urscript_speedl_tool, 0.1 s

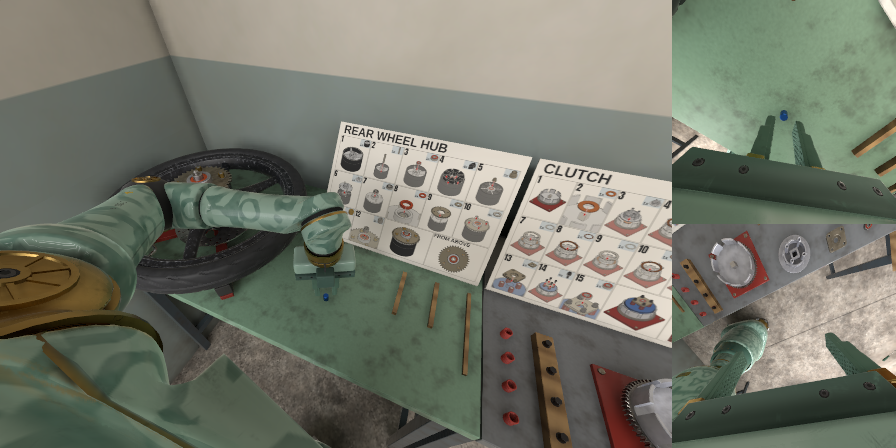R 522 189 -167, 0 100 1, 82 1 -57, 110. L -22 483 286, -1 100 0, 100 1 7, 26. Base. Head 35 45. Camera 530, 0 71 71, 100 0 0

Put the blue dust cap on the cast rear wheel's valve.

speedl(in_tool([0.000, 0.000, 0.000, 0.00, 0.00, 0.00]), a=5) # right
rq_move(0) # right
speedl(in_tool([0.001, -0.006, 0.045, 0.00, 0.00, 0.00]), a=5) # left
rq_move(196) # left
set_base([0.000, 0.000, 0.00])
set_head([0.00, 0.00])
